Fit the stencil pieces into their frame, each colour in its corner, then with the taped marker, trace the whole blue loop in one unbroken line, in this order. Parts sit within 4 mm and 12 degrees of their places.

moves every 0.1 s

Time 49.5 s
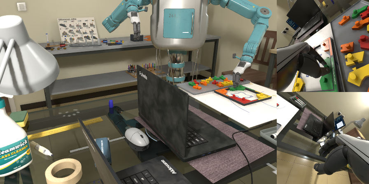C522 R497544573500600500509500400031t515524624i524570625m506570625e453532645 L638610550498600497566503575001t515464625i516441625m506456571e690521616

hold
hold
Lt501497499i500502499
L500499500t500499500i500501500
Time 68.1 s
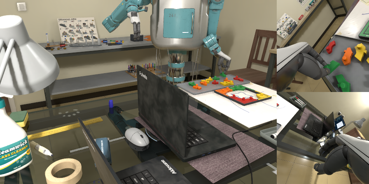C522 R497544573500600500509500400031t515524624i524570625m506570625e453532645 L635602597500600500401500486002t515467624i516443626m507456571e629563664

L506490481500519500500
L508496475500529499500
L509498472500535500500
L508500473500538500500
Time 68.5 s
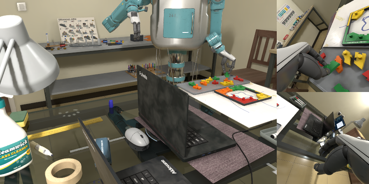C522 R497544573500600500509500400031t515524624i524570625m506570625e453532645 L639601586500600500404500529002t515467624i516443626m507456571e638563662

L508500474500539500500e547491497
L507500475500539500500e550487496
L507500476500539501500e551483495
L507500477500539501500e551479493
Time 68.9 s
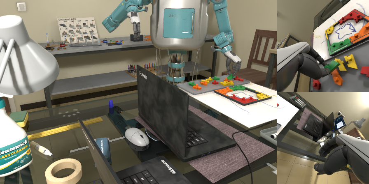C522 R497544573500600500509500400031t515524624i524570625m506570625e453532645 L642601576501600501435500576002t515467624i516443626m507456571e658558660

L507500478499539501500e551475490
L507500478499539501500e550470486
L507500478500539501500
L507499478500539501500
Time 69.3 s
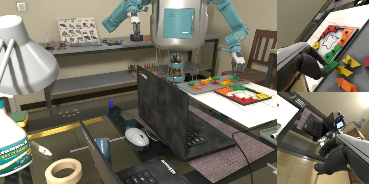C522 R497544573500600500509500400031t515524624i524570625m506570625e453532645 L645601567501600500486500599002t515467624i516443626m507456571e678547654

L507500477500539501500
L507500477500539501500
L507500477501539501500
L508499477501536501500
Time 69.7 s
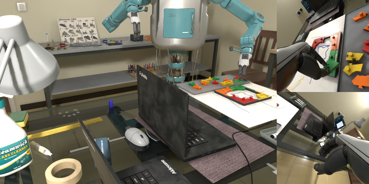C522 R497544573500600500509500400031t515524624i524570625m506570625e453532645 L647601557501600501542499591002t515467624i516443626m507456571e693529638

L509498478500531501500
L509499479500528501500
L509500478500528500500
L508500476500530500500
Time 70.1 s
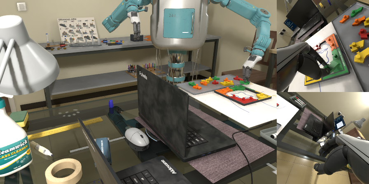C522 R497544573500600500509500400031t515524624i524570625m506570625e453532645 L651601548502600501575498566002t515467624i516443626m507456571e693523625

L506502476500530501500
L505505477500527501500
L504509482500520500500
L502513490499510500500
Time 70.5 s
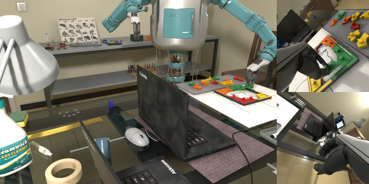C522 R497544573500600500509500400031t515524624i524570625m506570625e453532645 L653604540500600500593500537002t515466624i516443626m507456571e682530612

L501514497
L501508500500500499500
hold
hold
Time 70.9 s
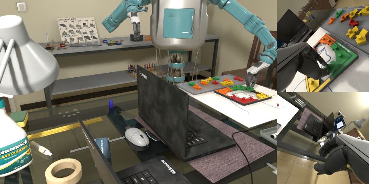C522 R497544573500600500509500400031t515524624i524570625m506570625e453532645 L653607539500600500593500536002t515466624i516443626m507456571e679532610

L501501500501500504500
L502502500502500507500
L501503499502500506500
L500504500
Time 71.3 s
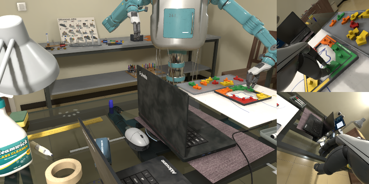C522 R497544573500600500509500400031t515524624i524570625m506570625e453532645 L653607539493600502593505536002t515466624i516443626m507456571e676533609

L500505501
L501505501
L501505501
L500504502
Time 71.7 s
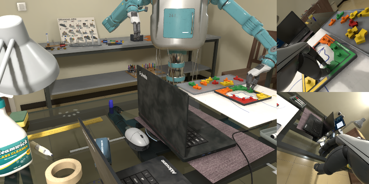C522 R497544573500600500509500400031t515524624i524570625m506570625e453532645 L654609540493600502593506536002t515466624i516443626m507456571e675534608

hold
hold
L501500500
hold
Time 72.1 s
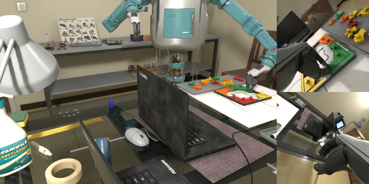C522 R497544573500600500509500400031t515524624i524570625m506570625e453532645 L654610540493600502593505536002t515466624i516443626m507456571e675534608

hold
Lt500499500i500502500
L500499500t500501500i500501500
Li500499500
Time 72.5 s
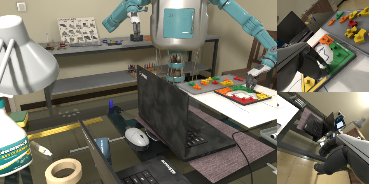C522 R497544573500600500509500400031t515524624i524570625m506570625e453532645 L654610540493600502593505536003t515467624i516443626m507456571e675534608

L500498500t500502500i500498500
L500492500t500502500i500497500
L499486502t500503500i499497500
L491486511499503500500t500505500i499492499m500500501
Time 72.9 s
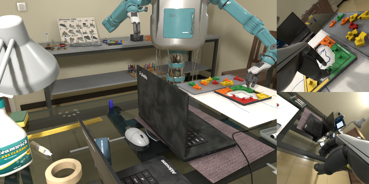C522 R497544573500600500509500400031t515524624i524570625m506570625e453532645 L653607541493600502593505536006t515470624i516440626m507456571e677533610

L481489522499508500500t500503500i499494499m500500502
L470493534499515500500m500500502e516494517
L462497543499522499500m500500502e513495515
L458500549499526499500e508498511
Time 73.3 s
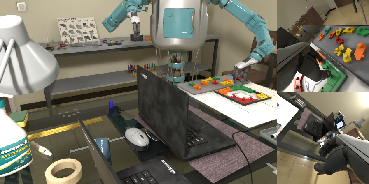C522 R497544573500600500509500400031t515524624i524570625m506570625e453532645 L640604556496600501599504512012t515473624i515434625m507456573e684531617

L457501550499529499500
L456500550499529499500
L456500549499528498500
L460501546499525498500
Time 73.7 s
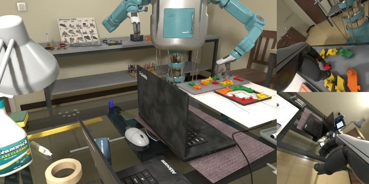C522 R497544573500600500509500400031t515524624i524570625m506570625e453532645 L621604577499600500596501471012t515473624i515434625m507456574e684532619

L465501540500520499500
L475503529500513499500
L484504517500507500500
L493503508500503500500
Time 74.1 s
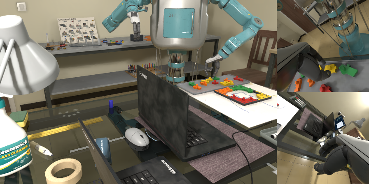C522 R497544573500600500509500400031t515524624i524570625m506570625e453532645 L612605587500600500589500455012t515473624i515434625m507456574e681535619

hold
hold
hold
L500506500t501495500i501505500
L500510501
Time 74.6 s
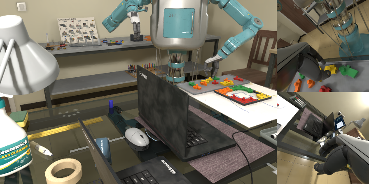C522 R497544573500600500509500400031t515524624i524570625m506570625e453532645 L612605587500600500589500455012t515472624i515434625m507456574e681536619

L500510501t500495500i500505500
L500507500t500496500i500505500
Lt500496500i500505500
L500501499t500496500i501505500
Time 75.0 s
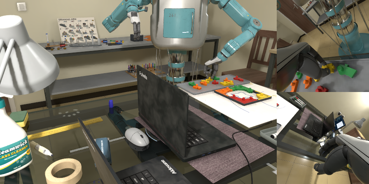C522 R497544573500600500509500400031t515524624i524570625m506570625e453532645 L612609588500600500589500455003t515467624i516441626m507456574e680537620

Lt500499499i500502499
Lt500498499i500503499m500500499
Li500502499m500500498
Lm500500497
hold
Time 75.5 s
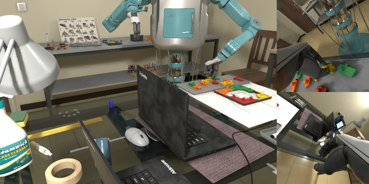C522 R497544573500600500509500400031t515524624i524570625m506570625e453532645 L612609588500600500589500455002t515466624i516442625m507456572e680537620

L500496500
L500490500
L500482499
L501476498
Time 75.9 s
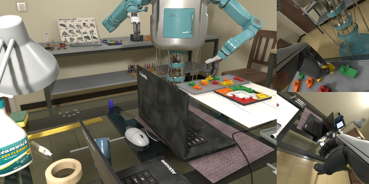C522 R497544573500600500509500400031t515524624i524570625m506570625e453532645 L612605587500600500589500455002t515466624i516442625m507456571e681536619

L505475490501494500500
L511479478501482500500
L516486468500470500500
L519493464500463500500
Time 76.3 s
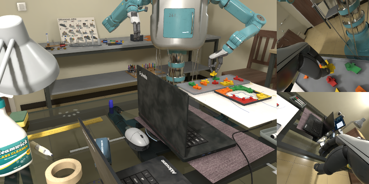C522 R497544573500600500509500400031t515524624i524570625m506570625e453532645 L616596579500600500597500477002t515466624i516442625m507456571e686531620

L519497464500460500500
L517499466500459500500
L516500468499459500500
L516500469499459500500
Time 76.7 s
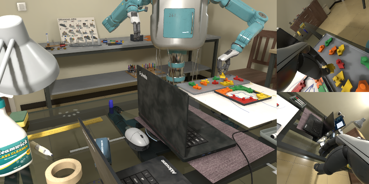C522 R497544573500600500509500400031t515524624i524570625m506570625e453532645 L623595565500600501593499536002t515466624i516442625m507456571e690528624

L515500470499459500500
L514500471499459500500
L514500471499459500500
L514500471500459499500
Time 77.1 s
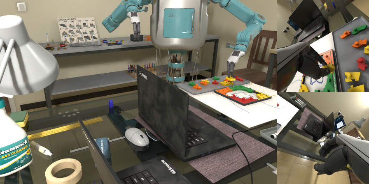C522 R497544573500600500509500400031t515524624i524570625m506570625e453532645 L630595552499600501558500582002t515466624i516442625m507456571e688532627

L514500471500459499500
L515500470499458499500
L515501470499458499500
L515501470500458499500
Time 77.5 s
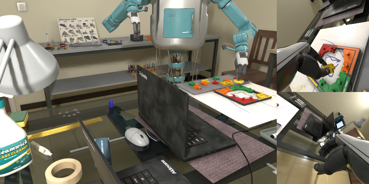C522 R497544573500600500509500400031t515524624i524570625m506570625e453532645 L636595540499600501501499600002t515466624i516442625m507456571e676544626

L516501469500458499500
L516500467500459498500
L516502465500459498500e457505463
L518505462500459499500
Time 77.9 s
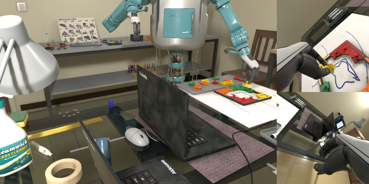C522 R497544573500600500509500400031t515524624i524570625m506570625e453532645 L643596526499600501444499583002t515466624i516442625m507456571e659550614

L517512465500465499500
L513519472500476499500
L508522482500486498500
L503520492
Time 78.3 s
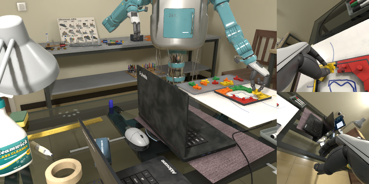C522 R497544573500600500509500400031t515524624i524570625m506570625e453532645 L649602515499600500418499558002t515466624i516442625m507456571e645545600

L500514498500499499500
hold
L499501500
hold
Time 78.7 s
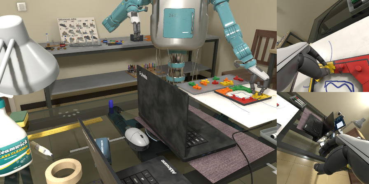C522 R497544573500600500509500400031t515524624i524570625m506570625e453532645 L650606514500600501417499555002t515466624i516442625m507456571e643545599

hold
L499501500500500498500
L499502501500500497500
L499503501
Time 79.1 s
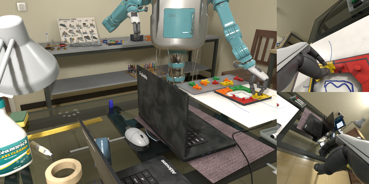C522 R497544573500600500509500400031t515524624i524570625m506570625e453532645 L649607514502600500417501555002t515466624i516442625m507456571e642545599

L500504501
L500505500500501499500
L500506499500502500500
L499507499501504500500t502498500i500503499
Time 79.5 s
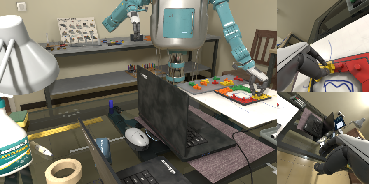C522 R497544573500600500509500400031t515524624i524570625m506570625e453532645 L649608514503600500417502556001t513465624i516442626m507456571e642545598

L500508500501505500500
L500508500
hold
hold
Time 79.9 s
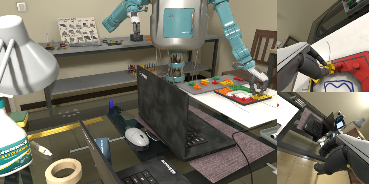C522 R497544573500600500509500400031t515524624i524570625m506570625e453532645 L649608513503600501420502560001t512465624i516442626m507456571e643545598

Lt503499500i500502500
Lt501500500i500501500
L501506502t500501500i500499500
L501505502t501502500
L501499501t501503501i500498500
L499491502500501500500t501504501i500497500
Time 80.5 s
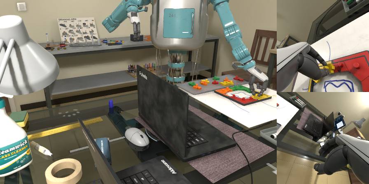C522 R497544573500600500509500400031t515524624i524570625m506570625e453532645 L649608514503600501420501560003t512467624i516441626m507456571e643545599

L493482505500506500500t500507501i499493500m500500501
L484479511500512499500t501505500m500500502
L473485517500523499500t502503500
L466492522501533500500m500500502e526510527
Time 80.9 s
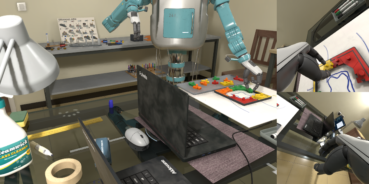C522 R497544573500600500509500400031t515524624i524570625m506570625e453532645 L641600519504600500437502578011t514472624i515435626m507456573e648549606

L464497523501539500500e530506525
L465499522501540500500e529501521
L467500521501541501500t501500500e527496515
L469500520501541501500e526491510
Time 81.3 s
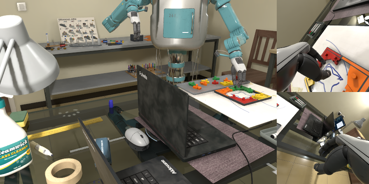C522 R497544573500600500509500400031t515524624i524570625m506570625e453532645 L626600528504600499491501600011t515472624i515434626m507456574e660550615

L470501519501541501500e524488504
L470501519501541501500
L471500518501541501500m499500501
L472500518501541501500
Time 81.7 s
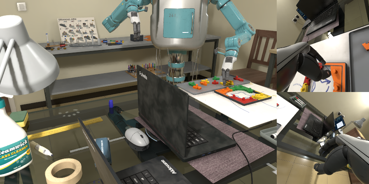C522 R497544573500600500509500400031t515524624i524570625m506570625e453532645 L615600535503600498541500591011t515472624i515434626m507456574e669544615

L472500517501541501500
L471500517501541501500
L470499518502541501500
L469499518502541501500
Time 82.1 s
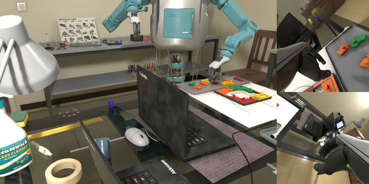C522 R497544573500600500509500400031t515524624i524570625m506570625e453532645 L603600543502600498585499552011t515472624i515434626m506456574e669539608

L467500519501541501500
L465501521501541501500
L466504520501537501500
L470508518501531500500
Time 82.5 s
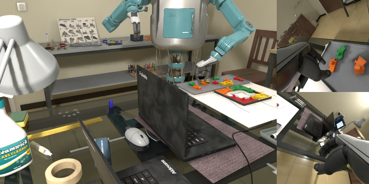C522 R497544573500600500509500400031t515524624i524570625m506570625e453532645 L587601552500600499600500491011t515472624i515434626m506456574e659539600

L480511512501522500500
L490511506501513500500
L497508502501506500500
L499503500500502500500
